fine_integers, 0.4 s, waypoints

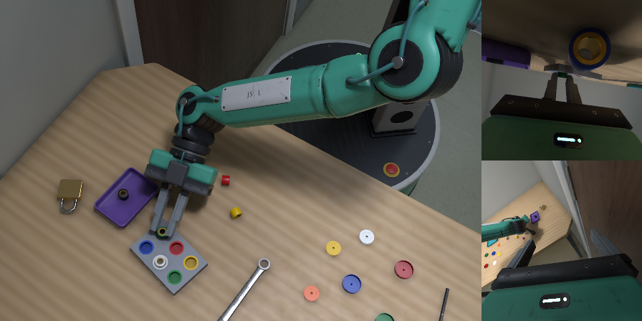R 411 26 255, 67 54 -50, 51 -83 -22, 110. L 549 541 29, 41 77 -49, -88 47 -1, 17. Camera 507 934 970, -10 -47 -88, -99 13 4
41100,2626,25521,-23337,-5065,-12333,11000,54903,54104,2871,-11128,18378,6441,1702

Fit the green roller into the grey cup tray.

41118,2619,25514,-23323,-5060,-12343,11000,54954,54157,2745,-11121,18370,6447,3202
